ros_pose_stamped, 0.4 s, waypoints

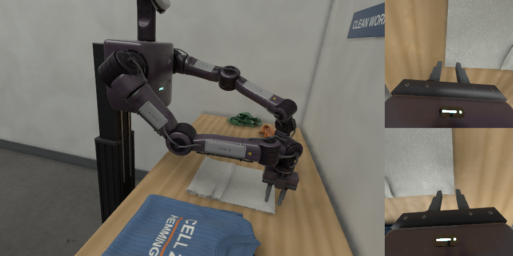R 626 -130 849, -5 0 -100, 100 0 -5, 34. L 632 125 851, -5 1 -100, -100 0 5, 34. Base. Camera 519 -890 1372, -25 90 -36, 95 29 7
right_pose: {position: {x: 0.6263, y: -0.1295, z: 0.8490}, orientation: {x: -0.708, y: -0.705, z: 0.017, w: 0.020}}
right_gripper: {position: 0.0337}
left_pose: {position: {x: 0.6320, y: 0.1254, z: 0.8510}, orientation: {x: 0.706, y: -0.708, z: -0.019, w: 0.014}}
left_gripper: {position: 0.0339}
base: {forward: 0.0000, left: 0.0000, turn_left: 0.000}

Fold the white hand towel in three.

right_pose: {position: {x: 0.6307, y: -0.1298, z: 0.8159}, orientation: {x: -0.712, y: -0.702, z: 0.018, w: 0.021}}
left_pose: {position: {x: 0.6278, y: 0.1288, z: 0.8175}, orientation: {x: 0.712, y: -0.702, z: -0.015, w: 0.015}}
base: {forward: 0.0001, left: 0.0001, turn_left: 0.000}
